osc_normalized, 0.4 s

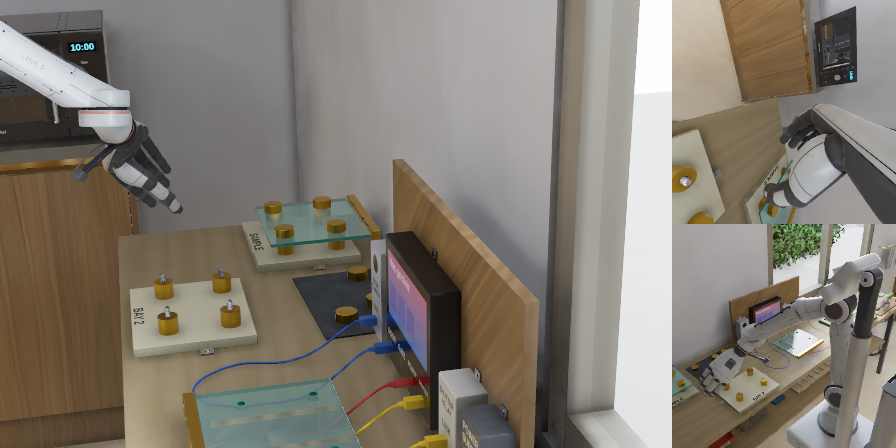R 524 283 176, 58 18 -79, -40 91 -9, 82, tips 21 14 177, 30 116 178, 5 119 178, -18 118 172, -39 116 155. Base. Camera 553 -1736 829, 14 93 -34, 99 -16 -3

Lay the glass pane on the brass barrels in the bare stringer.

[0.404, -0.584, 0.017, -0.331, -0.459, -0.336, 0.05, 0.000, 0.034, 0.000, 0.000, -0.024, 0.000, 0.000, -0.040, 0.001, 0.000, -0.026, 0.000, 0.000, 0.000, 0.000, 0.000, 0.000, 0.000]
